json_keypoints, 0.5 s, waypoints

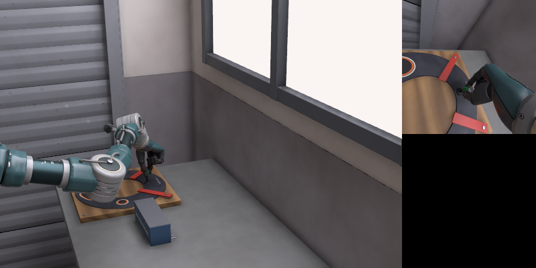R 629 171 66, 0 0 -100, 81 58 0, 0, tips 15 35 124, 16 56 126, 7 44 72, -10 41 65, -21 39 58. Base. Camera 66 -1438 783, 40 85 -33, 90 -43 -2
{"arm": {"points": [629.4, 170.9, 186.1, 621.1, 165.6, 66.1, 637.4, 177.3, 66.1], "thumb": [15.4, 34.9, 124.4], "index": [16.2, 56.2, 125.7], "middle": [6.7, 43.9, 71.9], "ring": [-9.6, 41.3, 64.5], "little": [-21.5, 39.2, 58.1]}, "base": [0.0, 0.0, 0.000]}

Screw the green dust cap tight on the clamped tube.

{"arm": {"points": [628.5, 171.7, 186.3, 617.1, 164.1, 66.3, 639.5, 180.3, 66.4], "thumb": [13.3, 29.8, 124.0], "index": [19.2, 60.8, 125.5], "middle": [6.7, 43.8, 71.9], "ring": [-9.6, 41.3, 64.7], "little": [-21.2, 39.7, 57.7]}, "base": [0.0, 0.1, 0.000]}
